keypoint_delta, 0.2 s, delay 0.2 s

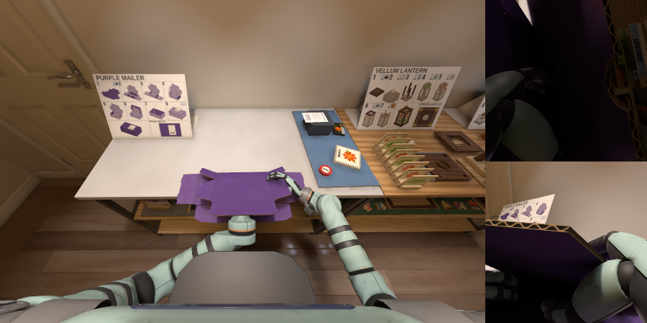R 111 568 304, -89 46 6, -18 -45 88, 36, tips 13 22 104, 18 67 105, 5 74 105. L -39 609 269, -57 69 45, -60 2 -80, 81, tips 13 31 89, 18 -110 90, 3 -111 91. Base. Head 0 49. Camera 1411, 0 80 60, 100 0 0

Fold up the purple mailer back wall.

R499480533501485458497509476t500498500i500501500m500502500 L499506502497495496497501496t500500500i509513508m500500500 B500500500
